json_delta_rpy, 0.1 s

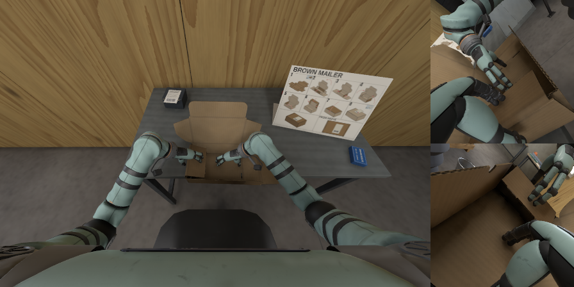R 386 -62 813, 1 3 -100, 6 100 3, 81, tips 13 -11 103, 18 89 104, 3 90 105. L 369 103 872, 9 -5 -99, -22 97 -7, 60, tips 13 -9 107, 18 -79 107, 3 -83 106. Base. Head 0 53. Camera 95 -1 1425, 56 0 -83, 0 -100 0

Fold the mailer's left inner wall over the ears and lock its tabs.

{"right": {"grip": 0.90, "thumb": {"thumb_x": 0.1, "thumb_y": 0.9, "thumb_z": 0.1}, "middle": {"middle_x": -1.1, "middle_y": -0.3, "middle_z": 0.5}}, "left": {"position": {"x": 3.2, "y": -1.0, "z": -2.2}, "rotation": {"roll": -2.1, "pitch": -2.3, "yaw": -2.5}, "grip": 0.59}}
